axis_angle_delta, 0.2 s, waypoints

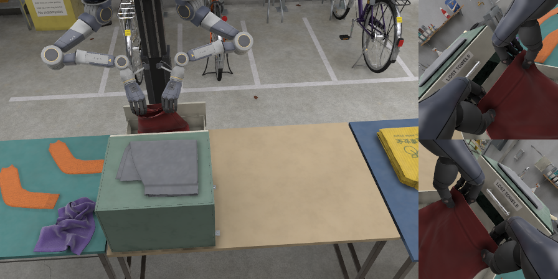R 391 -40 1029, 13 6 -99, 90 42 14, 1, tips 17 43 122, 21 60 125, 4 59 125, -13 55 122, -28 57 109. L 389 85 1030, 12 -6 -99, -90 42 -14, 1, tips 17 -44 121, 21 -61 125, 4 -60 124, -12 -56 122, -27 -57 109. Base. Camera 1754 222 2181, -70 3 -71, 6 100 -2

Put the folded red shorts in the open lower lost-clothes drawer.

right position: 1.2 0.0 -1.5; rotation: -0.50 -0.77 -0.39 0.2; gripper: 0.0; thumb: 0.1 1.3 -0.6; index: -0.1 -1.2 -0.4; middle: 0.0 -0.4 -0.1; ring: 0.0 0.0 0.0; little: 0.0 0.1 0.0
left position: 1.2 0.0 -1.5; rotation: -0.36 -0.92 -0.17 0.2; gripper: 0.0; thumb: 0.0 -1.2 -0.5; index: 0.0 1.1 -0.4; middle: 0.0 0.4 -0.1; little: -0.1 -0.1 0.0
base: 0.0 -0.1 0.0
